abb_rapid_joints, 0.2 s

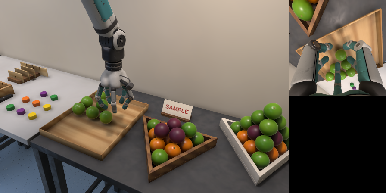R joints -16 51 100 -1 29 -109, 571 142 965, 0 -1 -100, -58 81 -1, 57, tips 0 -36 147, 34 -11 147, 22 30 146, -22 30 147, -34 -11 146. Torso joints 892. Base. Camera 194 -467 1404, 57 66 -49, 77 -64 4
MoveAbsJ [-15.5,50.7,100.3,-0.7,28.9,-109.3], vmax, fine, tool0;
g_MoveTo 57.4;
Set_thumb [0.0,-36.5,146.9];
Set_index [34.4,-11.4,146.7];
Set_middle [21.6,30.0,146.3];
Set_ring [-21.6,29.7,147.0];
Set_little [-34.3,-11.1,146.5];
Set_torso [891.6];
Set_base [0.0,0.0,0.0];

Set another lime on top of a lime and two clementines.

MoveAbsJ [-19.7,53.0,99.1,0.0,27.7,-102.0], vmax, fine, tool0;
Set_thumb [0.0,-36.3,146.9];
Set_index [34.5,-11.5,146.6];
Set_middle [21.8,30.1,146.2];
Set_ring [-21.6,29.5,147.0];
Set_little [-33.6,-10.8,146.4];
Set_base [-0.2,0.1,0.0];
